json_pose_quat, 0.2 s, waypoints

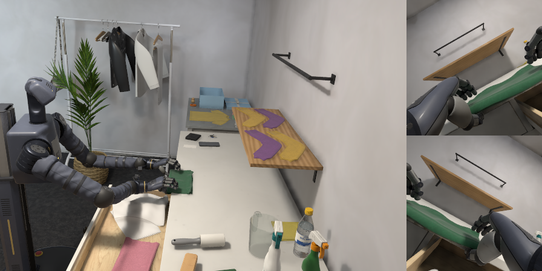R 689 -18 113, 82 4 -57, 57 -11 82, 43, tips 16 20 124, 21 77 125, 4 80 125, -13 79 121, -27 81 110. L 727 172 111, 74 -35 -57, -57 11 -81, 44, tips 16 -20 124, 21 -77 125, 4 -80 125, -13 -79 121, -27 -80 109. Base. Camera 472 -1645 1042, 21 91 -35, 98 -20 6
{"right": {"position": [0.689, -0.018, 0.113], "rotation": [0.297, 0.655, 0.596, 0.358], "gripper": 0.043, "thumb": [0.016, 0.020, 0.124], "index": [0.021, 0.077, 0.125], "middle": [0.004, 0.080, 0.125], "ring": [-0.013, 0.079, 0.121], "little": [-0.027, 0.081, 0.110]}, "left": {"position": [0.727, 0.172, 0.111], "rotation": [0.220, -0.525, 0.713, -0.408], "gripper": 0.044, "thumb": [0.016, -0.020, 0.124], "index": [0.021, -0.077, 0.125], "middle": [0.004, -0.080, 0.125], "ring": [-0.013, -0.079, 0.121], "little": [-0.027, -0.080, 0.109]}, "base": [0.000, 0.000, 0.000]}

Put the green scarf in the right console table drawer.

{"right": {"position": [0.687, -0.018, 0.117], "gripper": 0.032, "thumb": [0.017, 0.033, 0.121], "index": [0.021, 0.068, 0.124], "middle": [0.004, 0.074, 0.124], "ring": [-0.013, 0.073, 0.121], "little": [-0.027, 0.075, 0.110]}, "left": {"position": [0.725, 0.172, 0.116], "gripper": 0.038, "thumb": [0.016, -0.024, 0.124], "index": [0.021, -0.073, 0.125], "middle": [0.004, -0.077, 0.125], "ring": [-0.013, -0.073, 0.121], "little": [-0.027, -0.075, 0.109]}}
